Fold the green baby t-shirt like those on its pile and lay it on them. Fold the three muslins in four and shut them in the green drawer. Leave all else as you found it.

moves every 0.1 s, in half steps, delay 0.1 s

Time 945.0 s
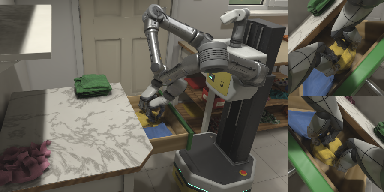C529 R521692552505600502421505439002t518546630i524563633m506566634r489566631e522574621 L530689532508600503600492501003t518454630i524437633m506433633r488434632e573578470

Rt499507498m500497500 Lt499494499r500502500
Rt500507498i499493498m500497500r500498500 Lt499493498i499506498m500503499r500503500
Rt500509497i499492497m500496499r500498500 Lt500492497i499507498m500503499
Rt500509497r500497500 Lt500492497m500504499r500503500
Rt500509497 Lt500492497
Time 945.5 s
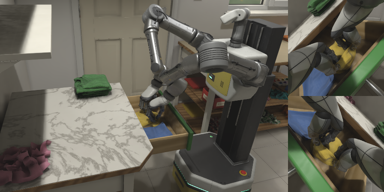C529 R521692552505600502421505439001t518546631i524562634m506564634r489562631e522574621 L530689532508600503600492501001t518453631i525438634m506435633r488437632e573578470

Rt500510496i499491497m500496499 Lt500492497i499507498
Rt500510496 Lt500491497i499508498
Rt500510496 Lt500491497m500503500r500501500
Rt500510496r500499500 Lt500491496m500504499
Rt500510496 Lt500490496i498509497r500502500
Rt500511496 Lt500489496m500504499
Rt500511496 Lt500489496m500504499
Rt500511496 Lt500489496
Rt500511496i499490497m500496499 Lt500489496i499510497m500504499r500501500
Rt500511496 Lt500489496
Rt500511496 Lt500488495i499510496m500505498
Rt500512495i499490496m500495498r500499500 Lt501488495i499510496r500501500
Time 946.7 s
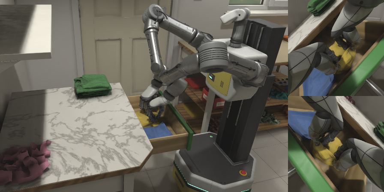C529 R521692552505600502421505439000t518546632i524562635m507562635r489558631e522574621 L530689532508600503600492501000t518454632i525439635m506438635r488442632e573578470

Rt501512495 Lt501487495
Rt501512495 Lt501488495
R502496501499500502500t500512495 L502496501t501488495
R502492501t500512495 L502494501499500502500t501488495
R503490500t500512495 L502490501499500504500t501488495
R503486500500500503500t500512495 L500488500t501488495
R501482498t500512495e508486496 L500486500499500504500t501488495
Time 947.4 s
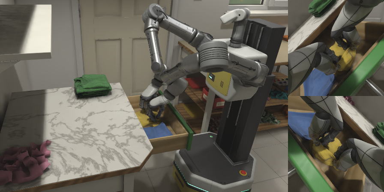C529 R521690552504600502421504439000t518546632i524562635m507562635r489558631e523572621 L530688532507600502600493502000t518454632i525439635m506438635r488443632e574578470

R500480500498502503500t500512495e508486499 L500484500t501488495
R502480501498502503500t500512495e506488502 L500482500498502503500t501488495
R502480501t500512495 L500482500499502504500t501488495
R500478500499500504500t500512495 L500482500499500504500t501488495
R500478500498500506500t500512495 L498480499499500504500t501488495e506486502
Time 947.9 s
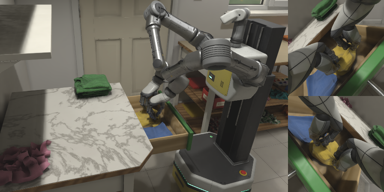C529 R521686552502600500421502439000t518546632i524562635m507562635r489558631e524569621 L529684531504600501600496501000t518454632i525439635m506438635r488443632e575575470

R500476500496500505500t500512495 L496478499500500507500t501488495e508486503
R497476500496502505500t500512495 L494476498498500509500t501488495
R494474498495502506500t500512495 L492476497498498509500t501488495
R492472497495502506500t500512495 L492476497500498507500t501488495
R492472497495500506500t500512495 L491474496500500507500t501488495
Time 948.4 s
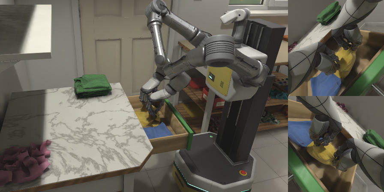C529 R519680552497600497420496440000t518546632i524562635m507562635r489558631e526566624 L527679531497600500600503502000t518454632i525439635m506438635r488443632e578572470

R491472498495500506500t500512495 L491474496498500509500t501488495
R491472498495502506500t500512495 L488472496500500510500t501488495
R490470497497502508500t500512495 L488472496500498510500t501488495
R491468496497502508500t500512495 L489470494500498507500t501488495
R489466494495502506500t500512495 L489468494500500507500t501488495
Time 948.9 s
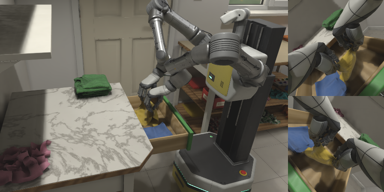C529 R516672551491599494420489441000t518546632i524562635m507562635r489558631e528563627 L524672529490599500599510502000t518454632i525439635m506438635r488443632e581569468

R490466497495502506500t500512495e510484507 L488468496498500509500t501488495
R490466497495500506500t500512495e512482507 L490468497498500509500t501488495
R491466498495500506500t500512495 L491468496498500509500t501488495
R492466497496502505500t500512495 L491466496500500507500t501488495
R491462496496500505500t500512495 L491462496501500506500t501488495
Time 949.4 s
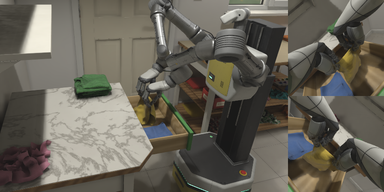C529 R513664549486598490420482443000t518546632i524562635m507562635r489558631e531558630 L520664528483598499598517502000t518454632i525439635m506438635r488443632e585566467

R491460496496500505500t500512495 L494460495501500506500t501488495
R494458495t500512495 L494458495501500506500t501488495e520478500
R495456496498500503500t500512495 L494458495499500504500t501488495e519478502
R494456495496500505500t500512495 L492456494499498504500t501488495e521480499
R492454494496500505500t500512495 L494454495501500506500t501488495e524484495
